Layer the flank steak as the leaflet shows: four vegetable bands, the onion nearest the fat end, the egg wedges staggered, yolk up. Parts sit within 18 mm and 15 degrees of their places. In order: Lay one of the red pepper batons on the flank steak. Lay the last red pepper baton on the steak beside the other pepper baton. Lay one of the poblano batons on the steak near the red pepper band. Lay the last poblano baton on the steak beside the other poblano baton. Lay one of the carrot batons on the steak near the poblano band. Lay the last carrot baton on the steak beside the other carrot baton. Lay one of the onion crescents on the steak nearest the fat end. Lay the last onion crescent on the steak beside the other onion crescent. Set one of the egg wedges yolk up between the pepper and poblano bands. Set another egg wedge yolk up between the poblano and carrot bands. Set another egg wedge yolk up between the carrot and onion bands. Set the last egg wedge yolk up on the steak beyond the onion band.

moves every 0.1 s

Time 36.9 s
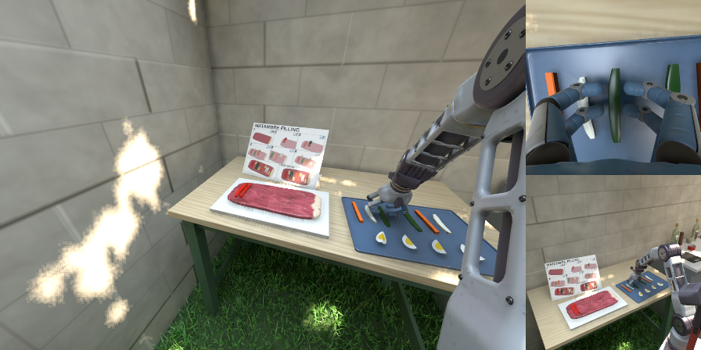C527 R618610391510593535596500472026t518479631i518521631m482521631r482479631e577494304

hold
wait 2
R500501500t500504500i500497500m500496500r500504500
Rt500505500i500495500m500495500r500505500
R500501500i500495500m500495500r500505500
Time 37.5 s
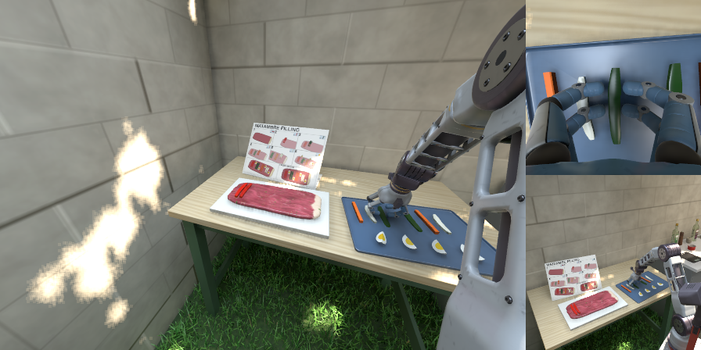C527 R618611391510593535596500472021t518482631i518519631m482518631r482481631e577494304

R500501500t500503500i500495500m500495500r500505500
Rt500502500i500495500m500495500r500505500
R500501500t500503500i500495500r500504500
R500501500t500503500i500497500m500499500r500501500
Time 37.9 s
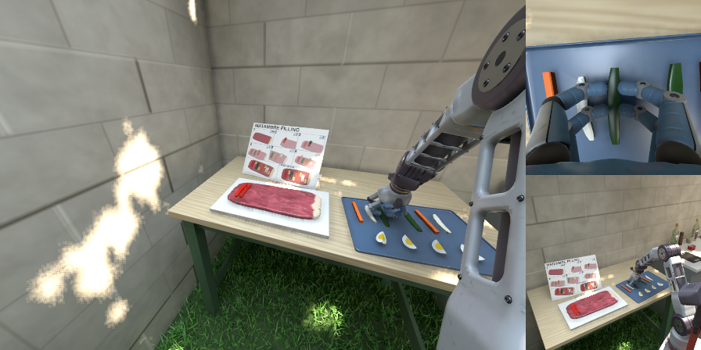C527 R618611391510593535596500472013t518485631i518514631m482514631r482485631e577494304

R500502500t500499499i500499499m500497498r500503498
Rt500500498i500497497m500494496r500506496
R499500500t500502498i500494496m500491495r500509495
Rt500503498i500494497m500490495r500510495
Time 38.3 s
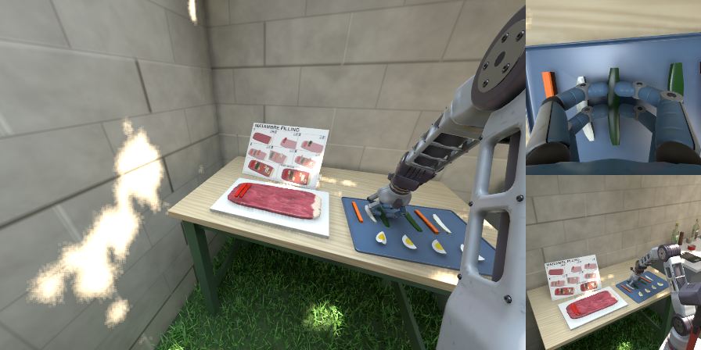C527 R618611391510593535596500472004t518488629i518508627m482514631r482485631e577494304

R500499500
R501496500
R500492500
R500486500
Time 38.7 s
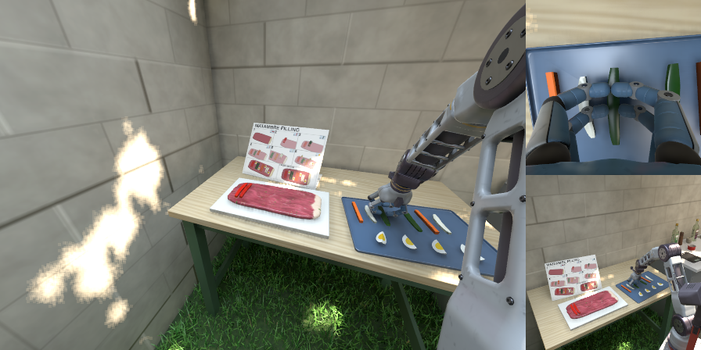C527 R618610391510593535596500472000t518489628i518505627m482514631r482485631e576494303

R500481500
R500480500
R500485500
R500493501
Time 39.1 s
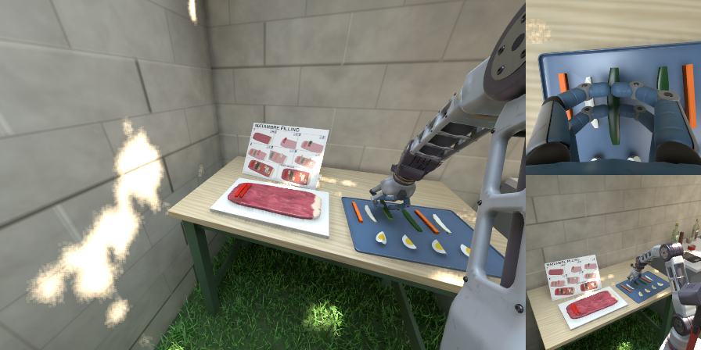C527 R618602391510593535596500472000t518489628i518505627m482514631r482485631e575491300

hold
R500500500
hold
R499499500
R493495502
R485491504
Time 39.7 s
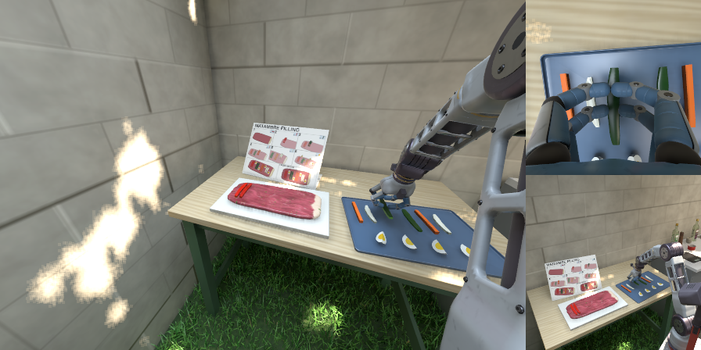C527 R617601391510593535596500472000t518489628i518505627m482514631r482485631e574491300

R475487506
R467484508500501500500
R458483510
R452485511
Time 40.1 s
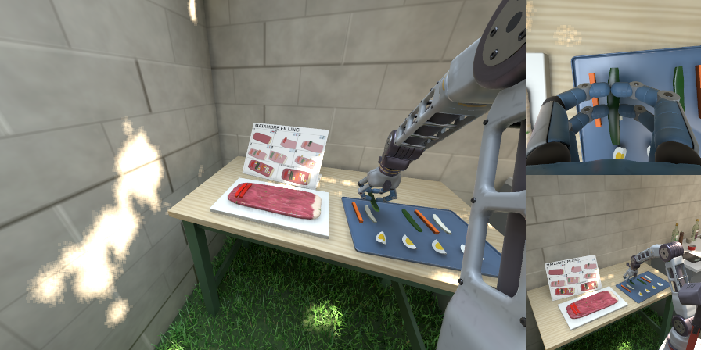C527 R603595395511593535596500471000t518489628i518505627m482514631r482485631e567488298

R449490512501500500500
R448494512
R448497512500501500500
R448499512
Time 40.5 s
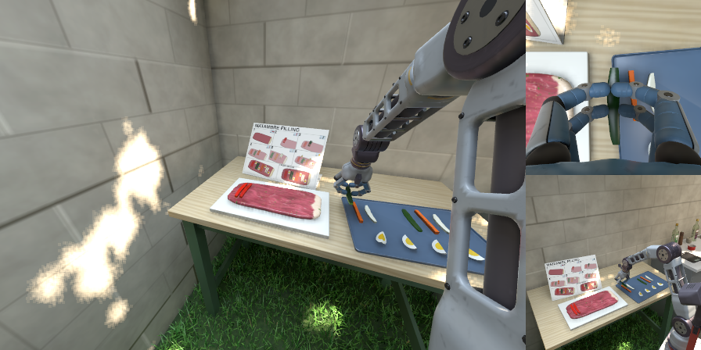C527 R582592400511593536596500471000t518489628i518505627m482514631r482485631e558486297

R447500512
R447501512500500500500
R447500513
R448500513501501500500
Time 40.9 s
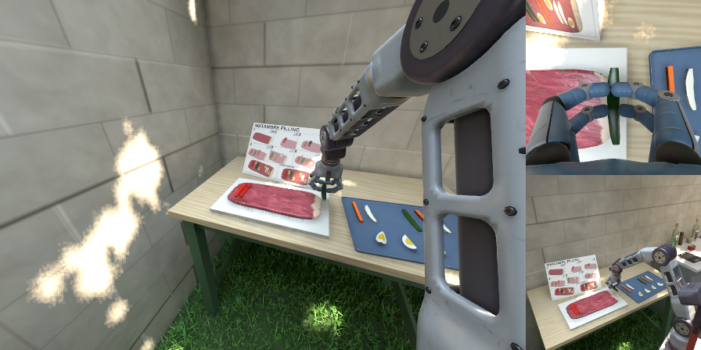C527 R559592405512593536595499470000t518489628i518505627m482514631r482485631e549488300

R448500512
R447500512
R447500513
R448500513
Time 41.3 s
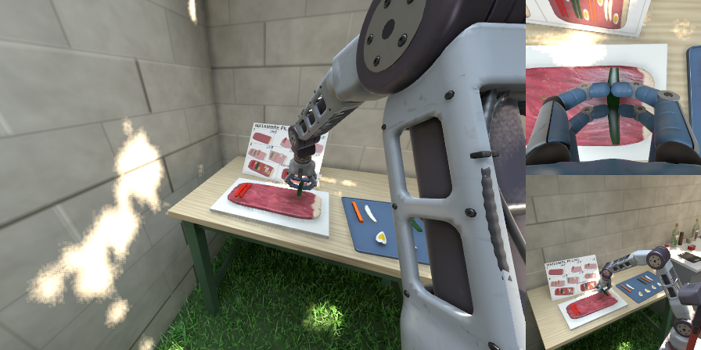C527 R537592410512592536595499469000t518489628i518505627m482514631r482485631e540490305

R448500512
R448501512500501500500
R449503512
R451507512
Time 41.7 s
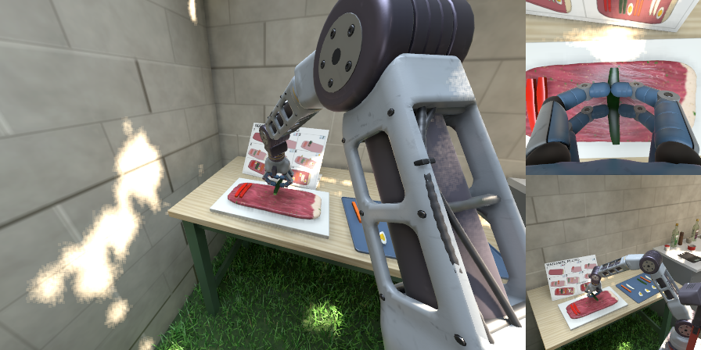C527 R515592415513592536595499468000t518489628i518505627m482514631r482485631e530495310

R460513509
R471519506
R485521503501500501500
R495519502
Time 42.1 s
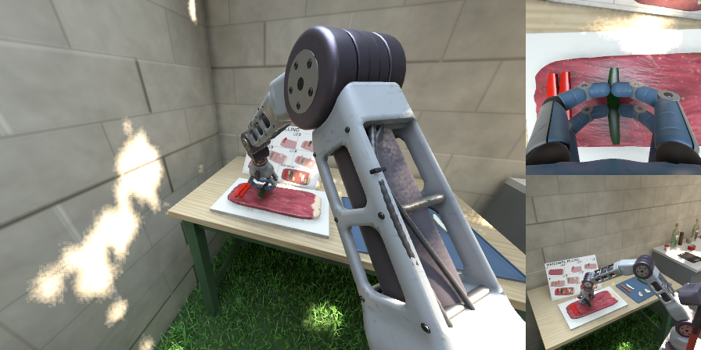C527 R502599418513592536595500468000t518489628i518505627m482514631r482485631e524501315

R500513500
R500508500500500500500
hold
R500501500
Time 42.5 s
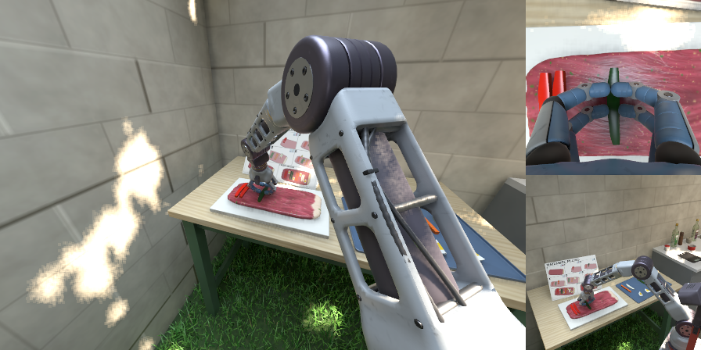C527 R502603418513592537595500468000t518489628i518505627m482514631r482485631e523502317

hold
hold
hold
Rt500499501i500503501m500493496r500507496
Rt500494502i500509503m500500498r500501498
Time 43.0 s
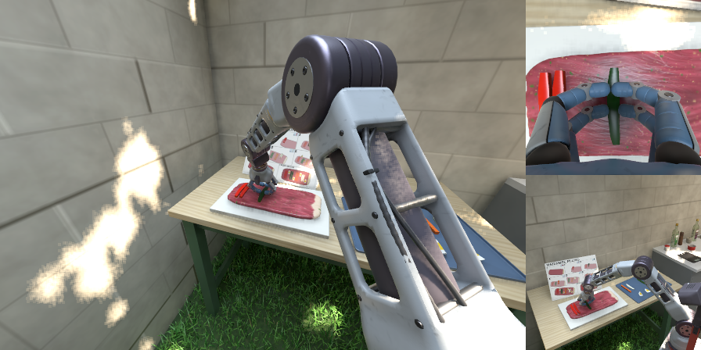C527 R502603418513592537595500468001t518489628i518506627m482514631r482485631e523502317

Rt500491503i500514504m500505500r500495500
Rt500492502i500512503m500506500r500494500
Rm500506501r500494501
Rm500503500r500497500
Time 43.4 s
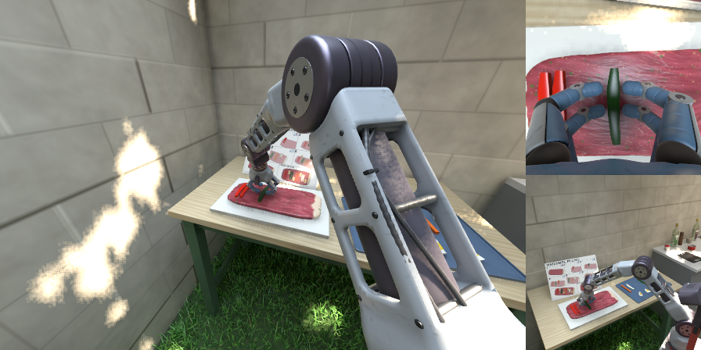C527 R502603418513592537595500468024t518479631i518520630m482520631r482480631e523502317

hold
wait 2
R500495500i500501500
R501488500
R508480498
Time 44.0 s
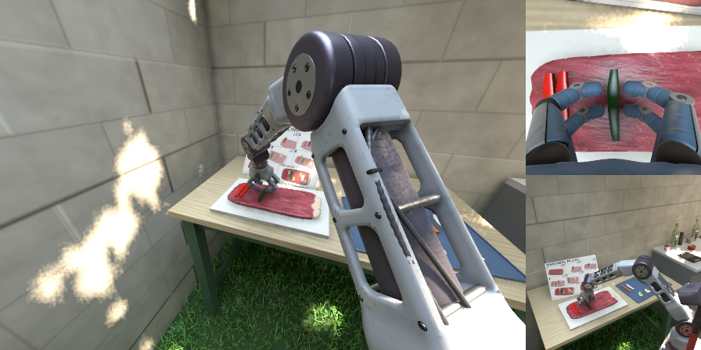C527 R503600418513592537595500468026t518479631i518521631m482521631r482479631e523501316

R519477496
R534481492
R546488489500499500500
R552494488
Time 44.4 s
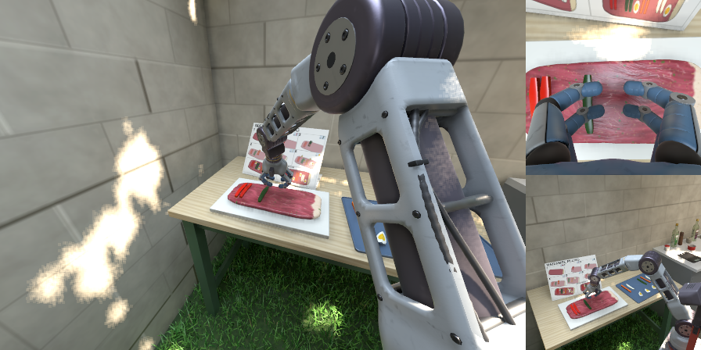C527 R518593414512592537595500469026t518479631i518521631m482521631r482479631e530495310

R554498487500499500500
R554500487499499500500
R554499487499499500500
R553500488500499500500
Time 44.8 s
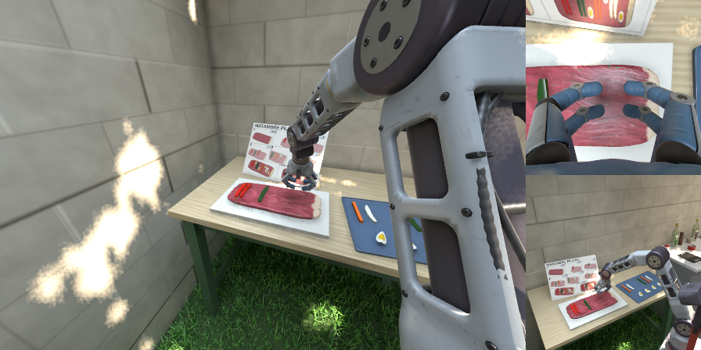C527 R541592409511592537596500470026t518479631i518521631m482521631r482479631e541490304

R554500488500498499500
R554500488
R553500487500499500500
R553500487500499500500
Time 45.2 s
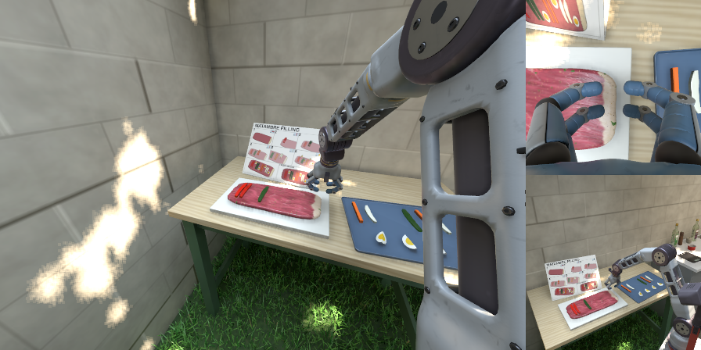C527 R563593404510592537596500473026t518479631i518521631m482521631r482479631e550487300

R554500488500499500500
R554500488499498500500
R553500487
R553500487500499499500
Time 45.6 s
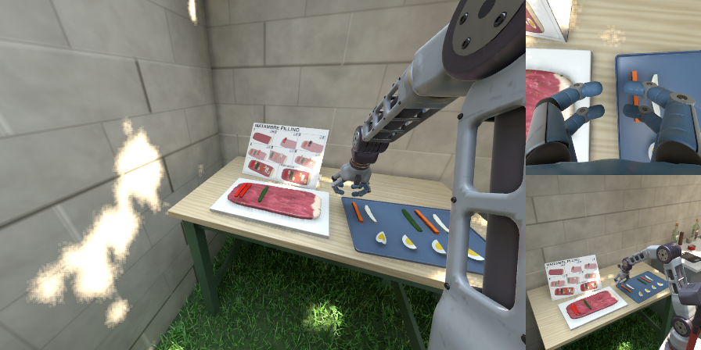C527 R586593399509592537597500475026t518479631i518521631m482521631r482479631e559487297

R553500488500499499500
R554500488500498500500
R554501488
R554500487500499500500
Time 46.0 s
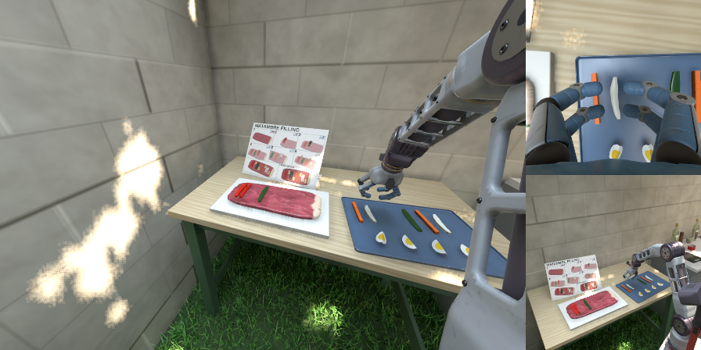C527 R609593393508592537597500477026t518479631i518521631m482521631r482479631e568488296

R553500487
R553501487500499499500
R552502488
R547505489500499500500
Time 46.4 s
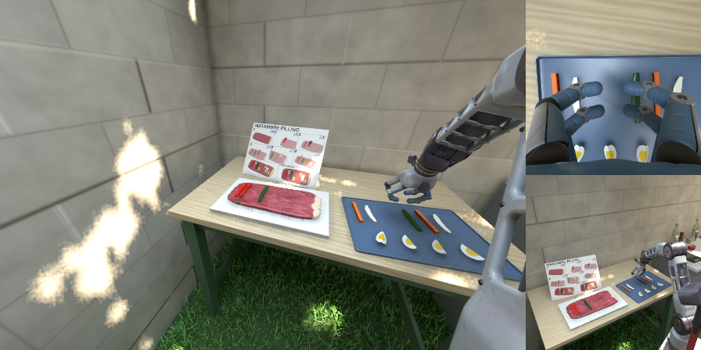C527 R631593388508592537598500479026t518479631i518521631m482521631r482479631e578490296

R539509491
R526515494
R514517497
R505515499
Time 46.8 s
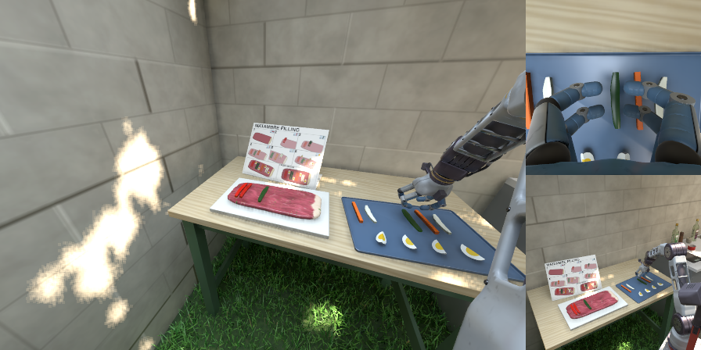C527 R640598386508592537598500479026t518479631i518521631m482521631r482479631e585494298

R501510499
R500505500
hold
hold
hold
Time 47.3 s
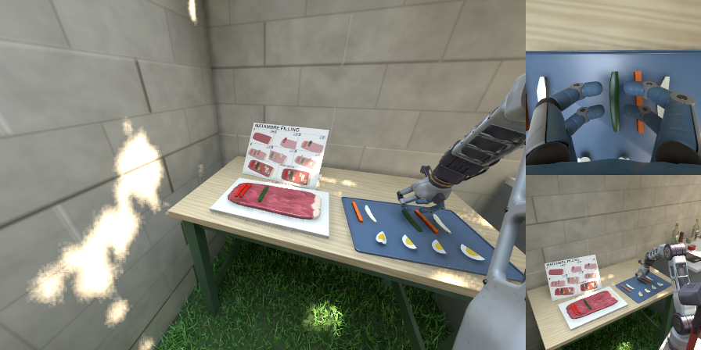C527 R641601386508592537598500479026t518479631i518521631m482521631r482479631e586495299

R500508500499499500500
R500516499499498500500
R499520499500498500500
R499518499
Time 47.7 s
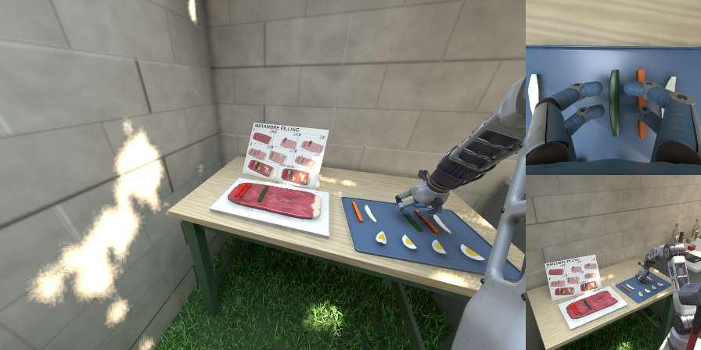C527 R641606386507593537598500481026t518479631i518521631m482521631r482479631e588497301

R499514499500499500500
R500508500
hold
hold
